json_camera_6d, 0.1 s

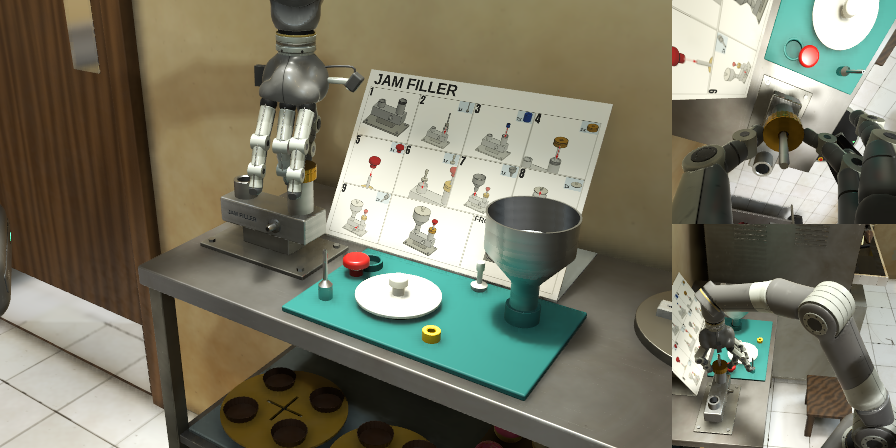R -62 -93 1172, -2 92 39, -29 37 -88, 46, tips 0 -36 176, 30 94 176, 0 33 177, -30 95 176. Base. Camera 562, -1 -91 -41
{"arm": {"position": [-0.062, -0.093, 1.172], "rotation": [0.958, 0.127, -0.259, -0.288, 0.373, -0.882], "gripper": 0.046, "thumb": [0.000, -0.036, 0.176], "index": [0.030, 0.094, 0.176], "middle": [0.000, 0.033, 0.177], "ring": [-0.030, 0.095, 0.176]}, "base": [0.000, 0.000, 0.000]}

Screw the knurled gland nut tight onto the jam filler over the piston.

{"arm": {"position": [-0.052, -0.091, 1.161], "rotation": [0.978, 0.088, -0.189, -0.208, 0.376, -0.903], "gripper": 0.047, "thumb": [0.000, -0.037, 0.176], "index": [0.030, 0.094, 0.176], "middle": [0.000, 0.035, 0.177], "ring": [-0.030, 0.095, 0.176]}, "base": [0.000, 0.000, 0.000]}
